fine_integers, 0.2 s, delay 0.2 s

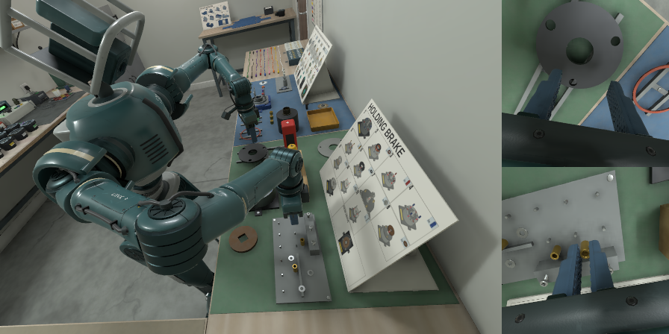R 470 -104 67, 0 0 -100, -11 99 0, 11. L 296 290 88, 0 0 -100, -44 90 0, 53. Base. Camera 526 -527 637, -24 73 -64, 97 14 -20
46980,-10436,6660,-1757,31343,-28,1090,29587,28977,8784,7167,-30565,-20,5289,0,0,0

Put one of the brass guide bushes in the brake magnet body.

41448,-3867,9332,-1769,31357,-47,2,29575,28983,8781,7166,-30568,-17,5289,-3,-2,0
